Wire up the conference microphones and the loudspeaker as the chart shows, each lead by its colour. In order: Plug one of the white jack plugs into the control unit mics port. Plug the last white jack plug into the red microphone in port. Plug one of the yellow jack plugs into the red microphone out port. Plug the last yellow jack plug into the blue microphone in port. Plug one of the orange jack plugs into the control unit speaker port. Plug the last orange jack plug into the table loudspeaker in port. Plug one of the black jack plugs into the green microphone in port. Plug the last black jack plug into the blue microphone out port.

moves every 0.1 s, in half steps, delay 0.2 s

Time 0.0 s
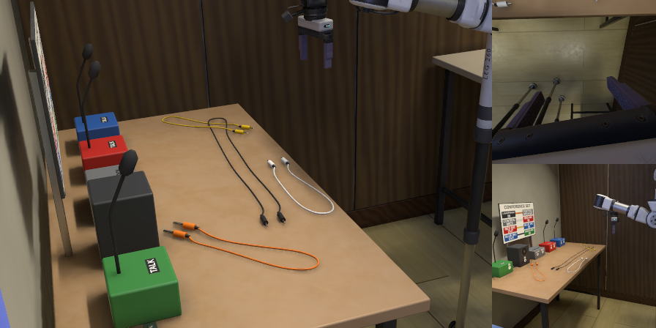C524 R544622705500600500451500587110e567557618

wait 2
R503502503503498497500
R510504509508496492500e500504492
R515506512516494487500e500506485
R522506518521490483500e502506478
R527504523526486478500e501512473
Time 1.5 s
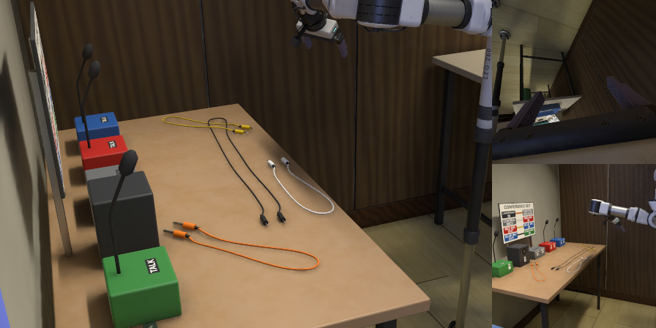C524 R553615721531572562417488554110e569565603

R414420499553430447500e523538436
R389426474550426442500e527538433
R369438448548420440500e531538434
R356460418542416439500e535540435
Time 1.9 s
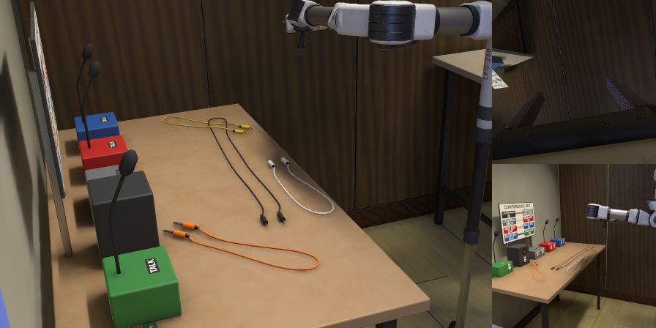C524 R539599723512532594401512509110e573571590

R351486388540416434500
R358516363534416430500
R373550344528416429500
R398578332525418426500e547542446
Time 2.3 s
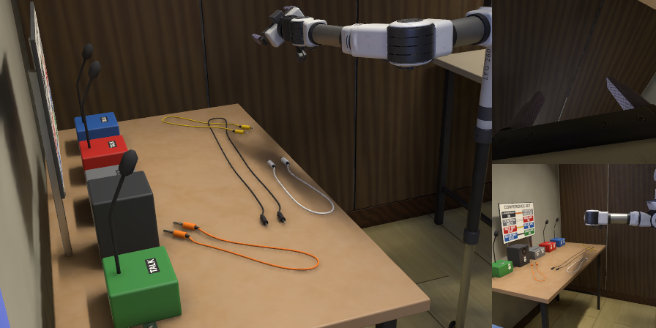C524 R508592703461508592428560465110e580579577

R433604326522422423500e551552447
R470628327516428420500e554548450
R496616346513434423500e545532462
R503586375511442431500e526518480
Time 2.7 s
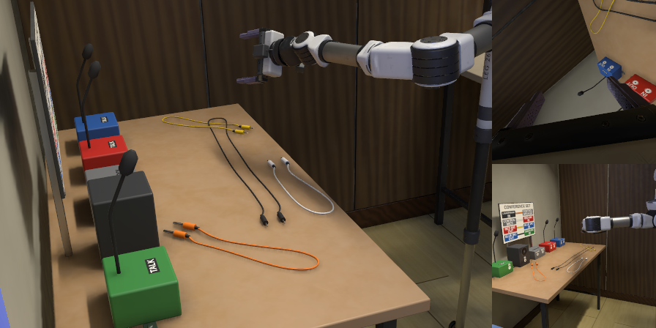C524 R489610667425528560498590456110e590586565

R506566403512448435500e505508497
R509568432517446432500e486508513
R515572458520446429500
R526568478520448429500
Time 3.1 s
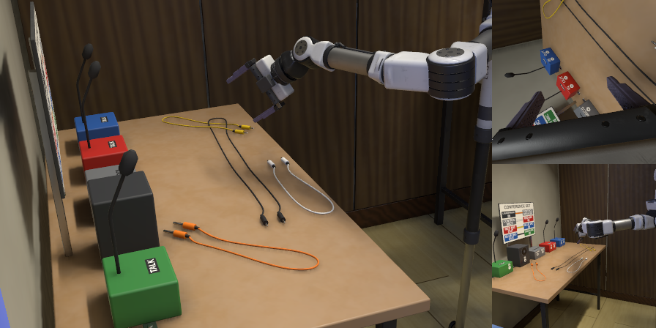C524 R490629642429562533558578478110e597592559

R536556489517452434500
R540542496513460441500
R543532501511466449500
R540522504509472455500
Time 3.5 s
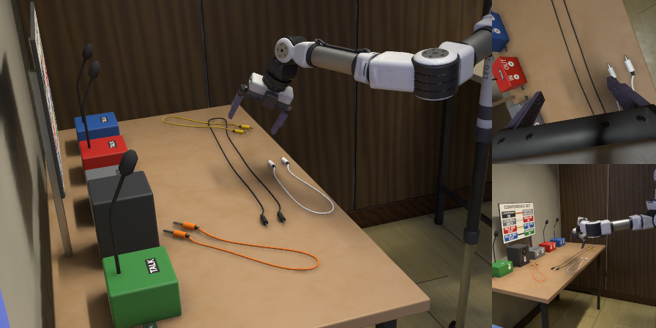C524 R496642637458588523590540516110e591593565

R536514505506478462500
R530508505504484470500
R522506503502488478500
R514502503502494486500
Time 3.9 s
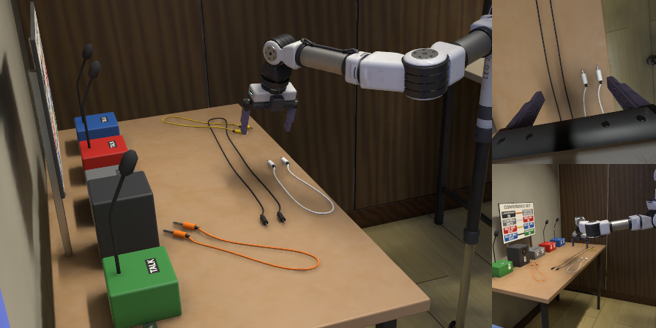C524 R505647638483596523593508535110e587594570

R506502501
R502500500
hold
R500500500500498500500
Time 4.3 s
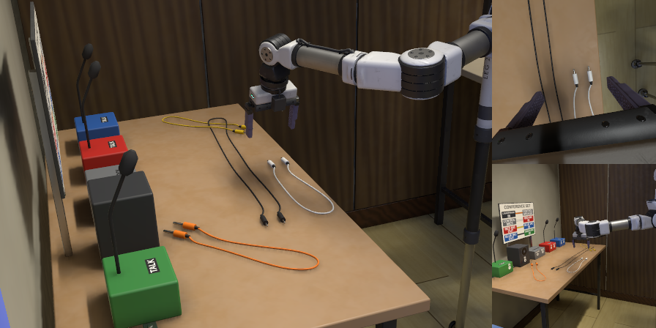C524 R507648639490597524592500539110e585594571

R500500500500498500460
R500508502500502500460
R500522502500504500460
R499542506500508500500
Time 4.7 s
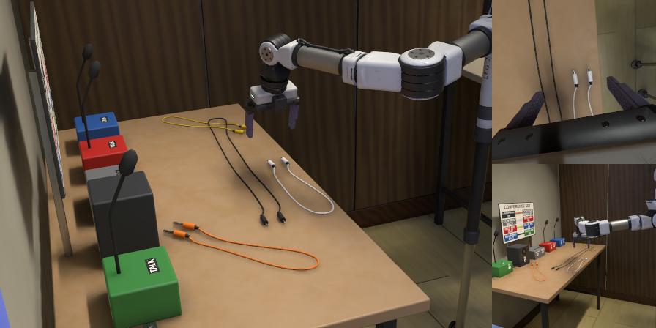C524 R507648639490597524592500540110e585594571

R498562508500512500460e498524510
R498562508500512500460
R499546506500508500460
R500524502500504502473
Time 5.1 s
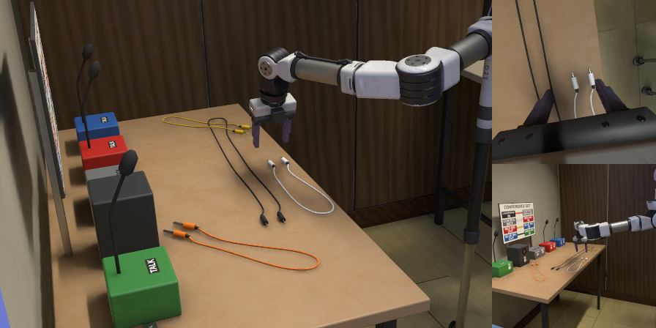C524 R507658640492597524594500533064e585598573

R500510500500502502500
hold
hold
hold
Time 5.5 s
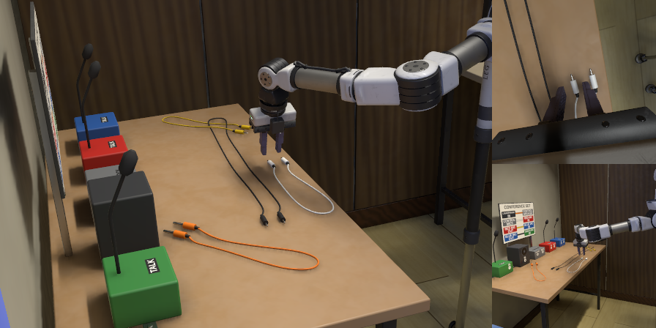C524 R507663641492597524595500530030e585601574

R500502500
R500506500500498500500
R500510500500496500500
R500512500500496500500
R500512498500496500500
R500512498500496500500
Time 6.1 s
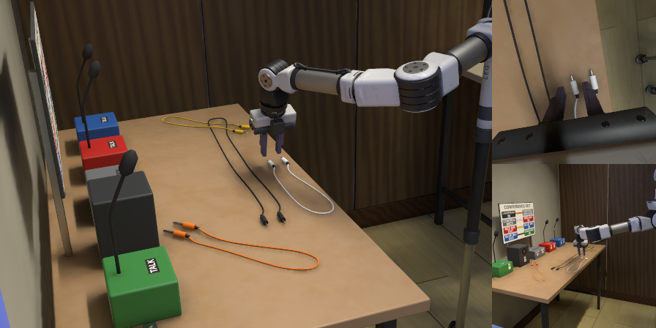C524 R507664641491597524595500532030e585602574

R500510500500496500500
R500512500500496500500
R500512500500496500500
R500512500500496500500
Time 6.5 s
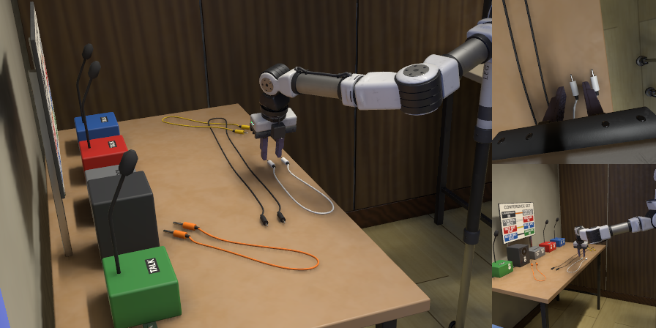C524 R507666641491597524594500535030e585604574

R500512500
R500512500
R500510500
R500510500
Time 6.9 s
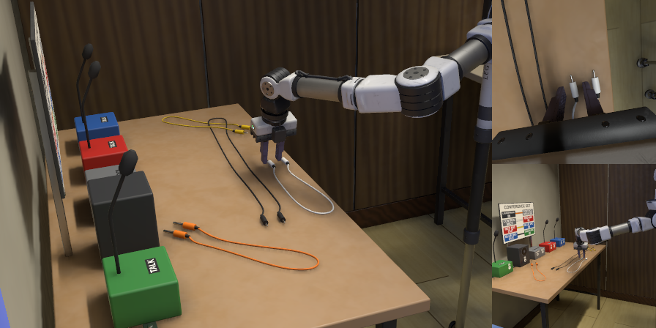C524 R507669641490597524593500537030e585605574

R500512500
R500512500
R500512500
R500500500
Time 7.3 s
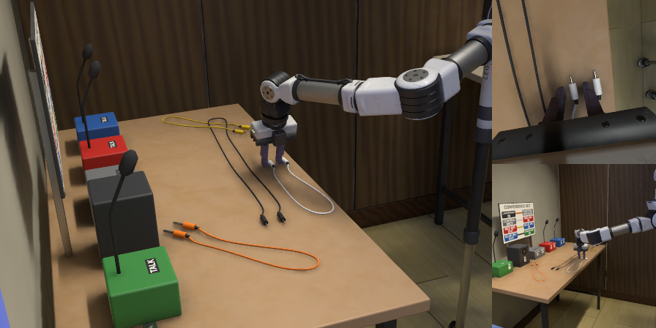C524 R507672641490597524593500537030e586606575

hold
hold
hold
hold
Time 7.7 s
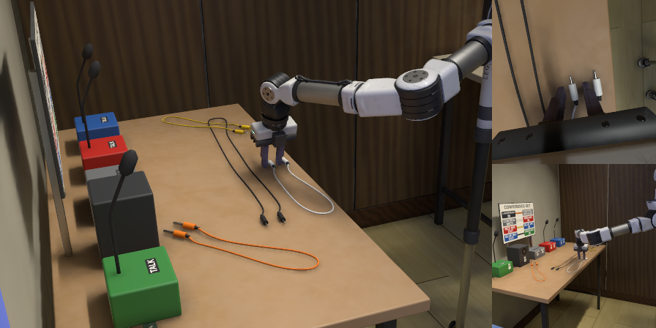C524 R507672641490597524593500537030e586607575

hold
R500500500500500500470
hold
hold
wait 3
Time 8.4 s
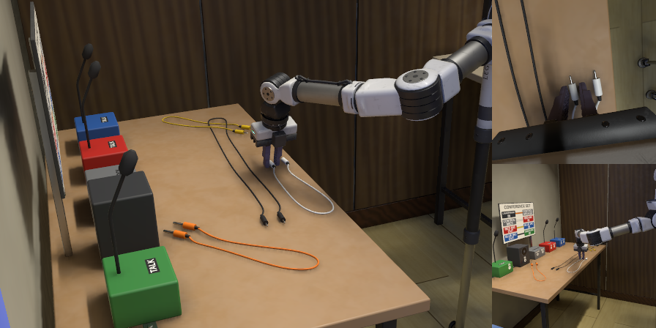C524 R507672641490597524593500537013e586607575

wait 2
R500482500
R500460500
R499430498
R498410500e494454490
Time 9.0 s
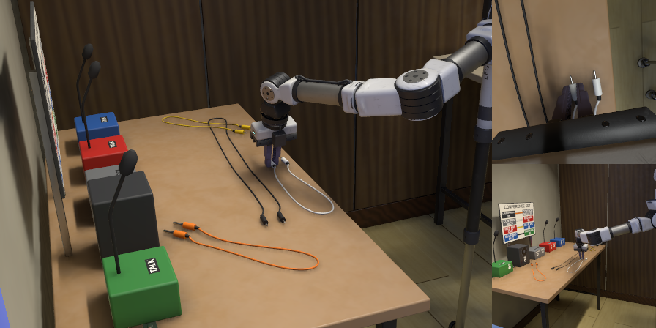C524 R507671641490597524593500537011e586606575

R500422500e496458491
R500448500e497472495
R500476500
hold
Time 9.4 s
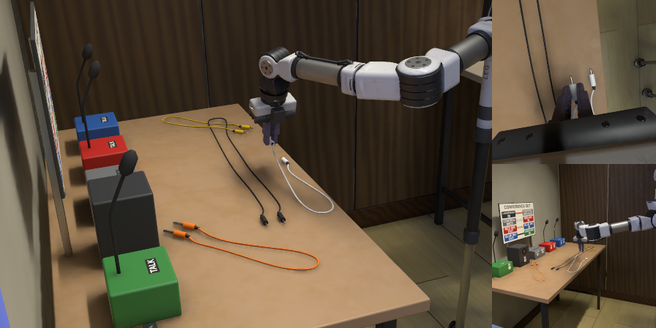C524 R507654640490597524593501537011e585598573

hold
R498500500
B501500499
B507502495
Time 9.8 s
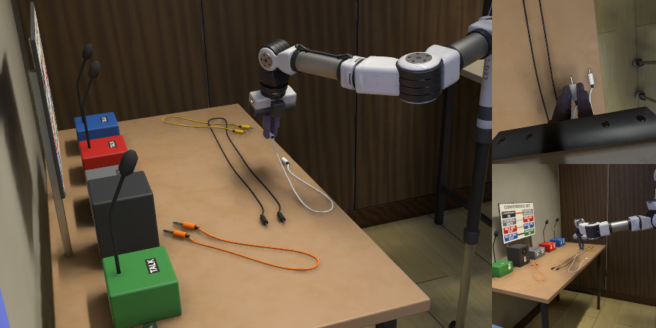C524 R507651640490597524593500537011e585597573

R500500500 B520505488
B534509480
B546511472
B554513467
